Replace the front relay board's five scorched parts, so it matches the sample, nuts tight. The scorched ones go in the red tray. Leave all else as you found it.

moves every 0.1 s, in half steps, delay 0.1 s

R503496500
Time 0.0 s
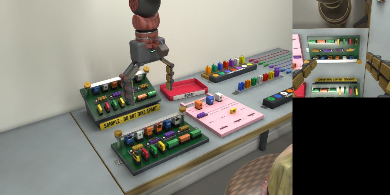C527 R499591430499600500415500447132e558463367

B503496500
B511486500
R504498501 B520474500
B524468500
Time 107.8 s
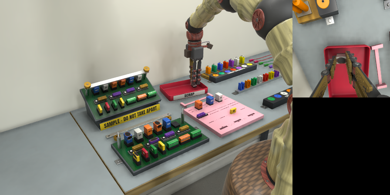C527 R553635556500600500532500405026e569523460

hold
hold
hold
R499492494
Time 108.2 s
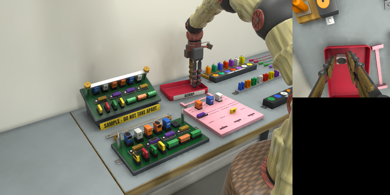C527 R553635556500600500532500405036e569524460

R499474494
R501454493
R506436482500498500500
R517438462500496500500
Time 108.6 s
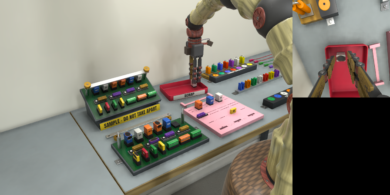C527 R553630556500600500532500405036e569521459

R529446434500492500500
R539458411500488500500
R546472396499486502500
R547482394497484500500
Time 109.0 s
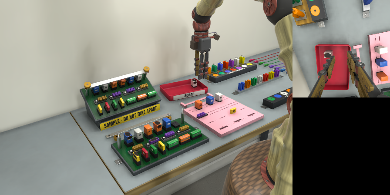C527 R559620542500600501538501407036e572505450

R547494394498484499500
R544502398498484499500
R542512404498488499500
R537518417497490500500
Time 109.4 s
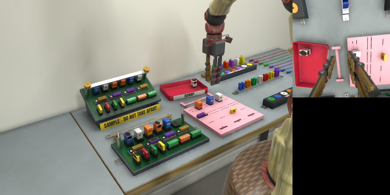C527 R569620521500600501547501412036e577491436

R524522443
R513522467
R505514487
hold
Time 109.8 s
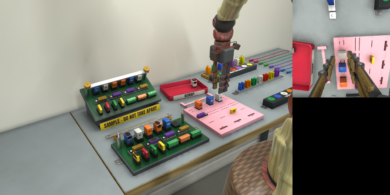C527 R574625511499600500550500414036e580488431

hold
hold
R501504496
R501516496501498498500
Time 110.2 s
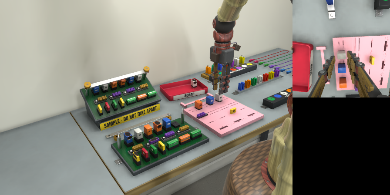C527 R574625511500600500550500414036e580488432

R501528496
R500528497
R500522497
R500514497
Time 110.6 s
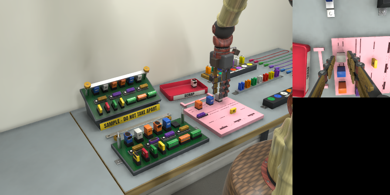C527 R574631511500600500551500414036e580490434

hold
hold
R500496497
hold
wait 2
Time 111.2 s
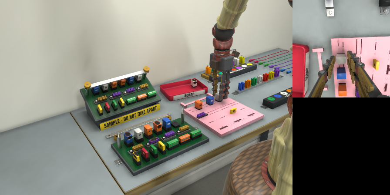C527 R574633511500600500551500414036e580491435

R500496497500500500480
hold
hold
hold
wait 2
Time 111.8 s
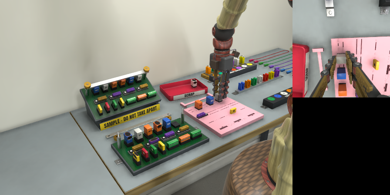C527 R574633511500600500551500414027e580491435

hold
hold
R500494497
R500482497
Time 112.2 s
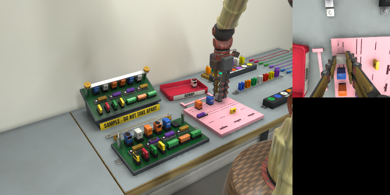C527 R574633511500600500551500414026e580491435

R498464496
R487442487
R474426475
R454422459
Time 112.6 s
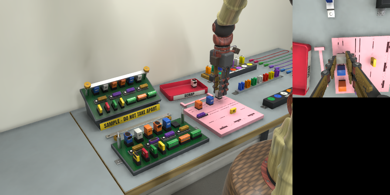C527 R573627510500600500551500414026e579488431

R439426448
R428438436
R424446431
R421456429
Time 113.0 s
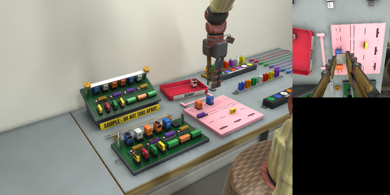C527 R562613501501600501551500414026e575478419

R419462429
R417470428
R417476425
R417486425
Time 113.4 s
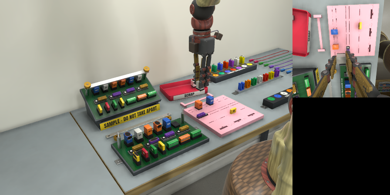C527 R548607489501600501551500414026e570472407

R417498425
R419516429
R425534434
R444556449
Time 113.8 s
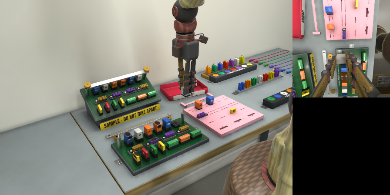C527 R529606472501600501551500414026e565470400

R464574465
R484580482
R496576492
R503554500
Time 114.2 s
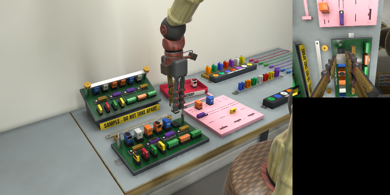C527 R521619465501600500551499414026e558474403

R504534498
R503512500
hold
hold
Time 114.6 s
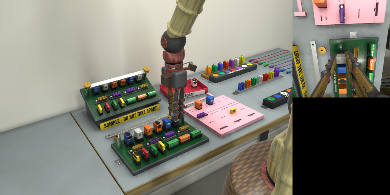C527 R521628465500600500551500414026e556478407

hold
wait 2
R503498500
R504498501
hold
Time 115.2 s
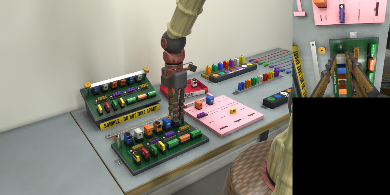C527 R521628465500600500551500414026e556478407

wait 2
R504498498
R504502498
R504508498500502500500
R504514498
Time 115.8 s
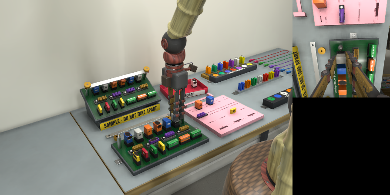C527 R521628465500600500551500414026e556478408

R505516496
R506520495
R506528495
R508534493
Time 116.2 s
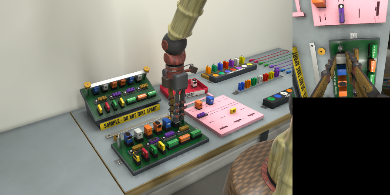C527 R521629465500600500550500413026e555479408

R509540492
R510536490
R509538489
hold
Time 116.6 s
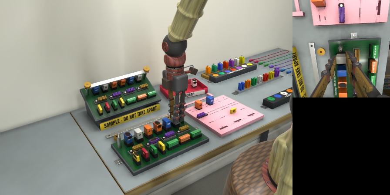C527 R521631465500600501550501414026e555480409

hold
R508524493
R506510495
R505502496
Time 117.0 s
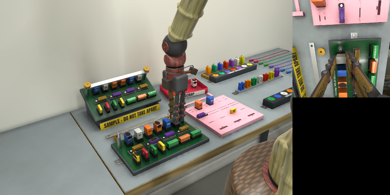C527 R521631465500600501550501414026e555480409

R504494498
hold
hold
R504494498500500500510
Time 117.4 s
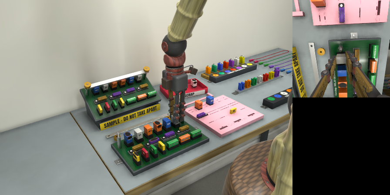C527 R521631465500600500550500414026e555479409

hold
hold
hold
hold
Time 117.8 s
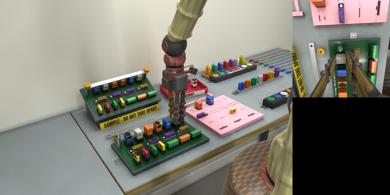C527 R521630465500600500550500414031e555479408

hold
R502494501
R503478500
R500460497
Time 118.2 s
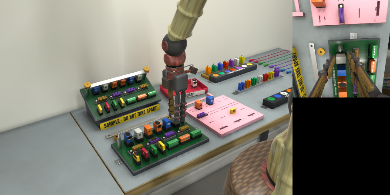C527 R521630465500600500550500414036e555479408

R489454491
R474460482
R448474469
R429488457
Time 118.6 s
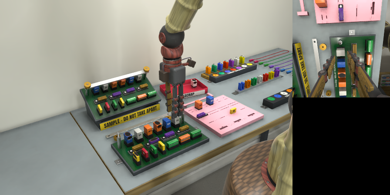C527 R518622463500600500550500414036e557475404

R429506457
R444518464
R469530478
R490536490
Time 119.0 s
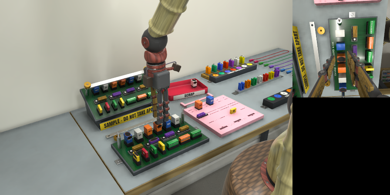C527 R504624455501600500550500414036e550476401

R501534498
R503524500
R503510500
R504502498
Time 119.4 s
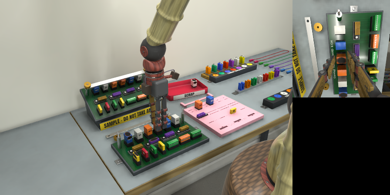C527 R503630454500600500550500414036e547480404

hold
R503498500
hold
R503498500500500500480
hold
